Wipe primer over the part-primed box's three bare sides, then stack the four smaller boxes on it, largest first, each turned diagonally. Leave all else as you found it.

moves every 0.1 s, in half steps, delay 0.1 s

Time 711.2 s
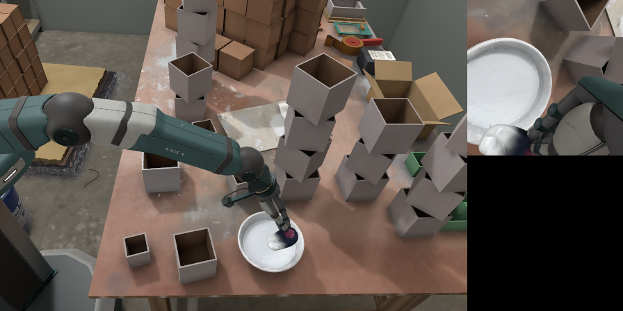C548 R541696368551565444520555581000t512536624i523545624m505549626e430612368

hold
R495500504503504502500
R471494531515520510500
R444488561526540518500
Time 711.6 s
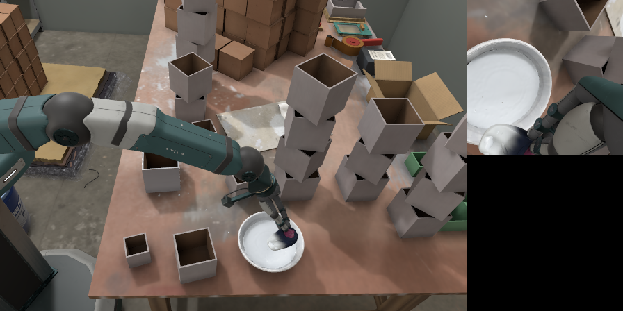C548 R541696368550566444520554581000t512536624i523545624m505549626e430612368

R430484573530550523500
R429484575526552525500
R431488576525552527500
R431488576521554526500
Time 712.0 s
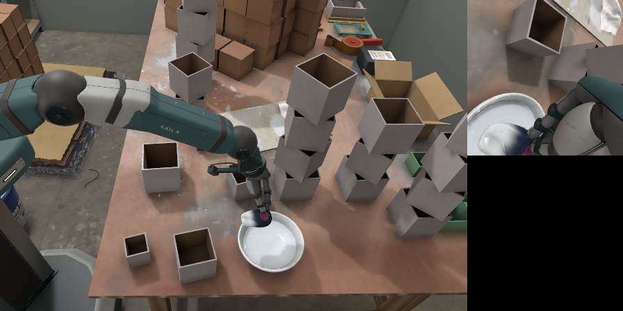C548 R527693382520582447540543581000t512536624i523545624m505549626e427603373

R431488576518556527500
R429490575516556526500
R430490573512556525500
R427490574509556526500
